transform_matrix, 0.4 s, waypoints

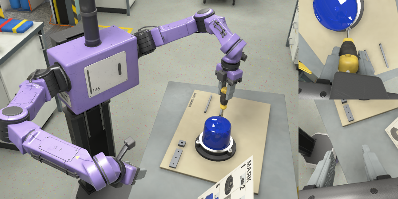R 561 -200 1081, -24 67 -71, 94 34 0, 50. L 499 308 1083, 0 -3 -100, -99 12 0, 32. Base. Camera 1110 -573 1864, -62 50 -61, 64 76 -3
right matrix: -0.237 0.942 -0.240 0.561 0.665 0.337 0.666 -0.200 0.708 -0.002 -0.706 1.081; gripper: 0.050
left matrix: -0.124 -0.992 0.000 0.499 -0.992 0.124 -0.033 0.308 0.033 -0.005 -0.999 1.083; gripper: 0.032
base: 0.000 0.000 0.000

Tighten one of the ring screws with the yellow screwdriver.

right matrix: -0.237 0.941 -0.240 0.561 0.665 0.337 0.666 -0.200 0.708 -0.002 -0.706 1.081
left matrix: 0.798 -0.602 0.025 0.497 -0.602 -0.798 -0.016 0.306 0.030 -0.003 -1.000 1.083; gripper: 0.000
